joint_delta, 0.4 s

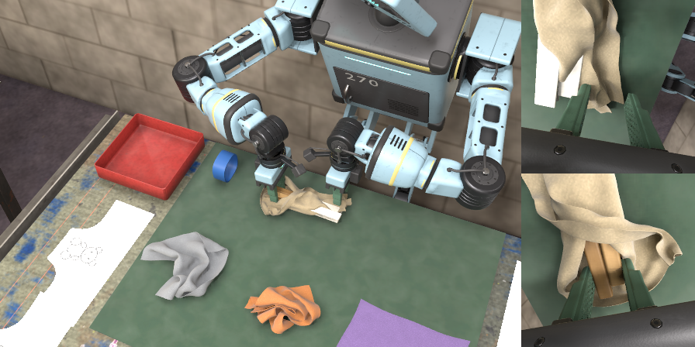R joints 101 39 -77 112 81 -92 -18, 459 -142 873, -1 9 -100, 100 -1 -1, 31. L joints 105 16 -82 109 81 -98 1, 406 12 885, -1 0 -100, -100 0 1, 40. Torso joints 393. Base. Camera 1405 322 2158, -58 -31 -75, -44 90 -3

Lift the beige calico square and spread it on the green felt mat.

R500500500499500500499469 L486501489495481512495500 B500500500
